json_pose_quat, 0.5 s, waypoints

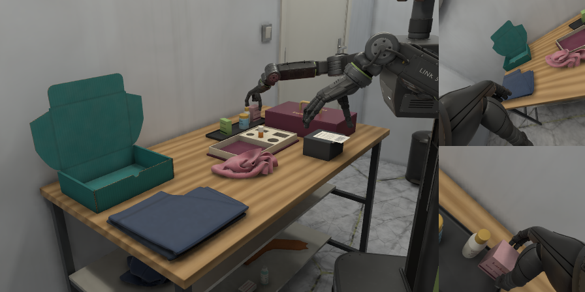R 627 -448 868, 0 0 -100, 86 -51 0, 58, tips 12 4 105, 20 75 105, 5 75 105, -8 34 55, -18 32 50. L 345 452 1087, 0 0 -100, -100 0 0, 81, tips 13 10 103, 18 -89 104, 3 -90 105, -11 -90 102, -24 -88 86. Base. Camera 420 1355 1376, 19 -91 -36, -98 -20 -3
{"right": {"position": [0.627, -0.448, 0.868], "rotation": [0.001, -0.868, -0.497, 0.000], "gripper": 0.058, "thumb": [0.012, 0.004, 0.105], "index": [0.020, 0.075, 0.105], "middle": [0.005, 0.075, 0.105], "ring": [-0.008, 0.034, 0.055], "little": [-0.018, 0.032, 0.050]}, "left": {"position": [0.345, 0.452, 1.087], "rotation": [0.000, 0.706, -0.708, 0.001], "gripper": 0.081, "thumb": [0.013, 0.010, 0.103], "index": [0.018, -0.089, 0.104], "middle": [0.003, -0.090, 0.105], "ring": [-0.011, -0.090, 0.102], "little": [-0.024, -0.088, 0.086]}, "base": [0.000, 0.000, 0.000]}

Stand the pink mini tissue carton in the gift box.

{"right": {"position": [0.627, -0.448, 0.867], "gripper": 0.050, "thumb": [0.012, 0.007, 0.105], "index": [0.020, 0.070, 0.105], "middle": [0.005, 0.070, 0.105]}, "left": {"position": [0.345, 0.453, 1.087], "rotation": [0.000, 0.706, -0.708, 0.002]}}
